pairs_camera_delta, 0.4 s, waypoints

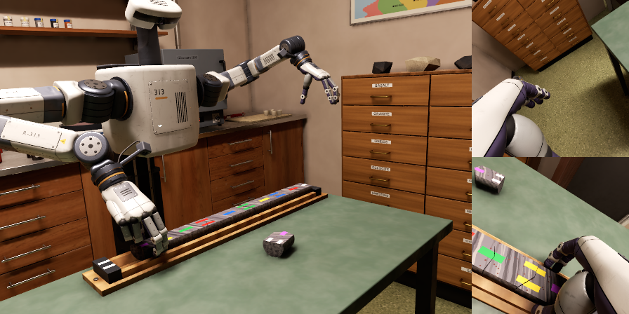R -175 177 774, 19 93 32, 68 12 -73, 54, tips 15 11 125, 24 80 126, 6 80 126, -10 43 57, -22 42 52. L 289 -199 1331, 6 98 21, -78 -8 62, 96, tips 15 12 123, 21 -106 124, 4 -106 125, -13 -107 122, -28 -104 102. Base. Camera 366, -6 -98 -21

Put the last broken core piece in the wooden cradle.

R: position x=+0 y=-5 z=-1 rotation rx=-0.3 ry=+0.6 rz=-0.2 grip=+8 thumb thumb_x=+0 thumb_y=-4 thumb_z=+0 index index_x=+0 index_y=+5 index_z=+0 middle middle_x=+0 middle_y=+6 middle_z=+0 ring ring_x=+0 ring_y=-1 ring_z=+6 little little_x=+1 little_y=-3 little_z=+7 | L: position x=+0 y=+0 z=-1 | base forward=+0 left=+0 turn_left=+0.0
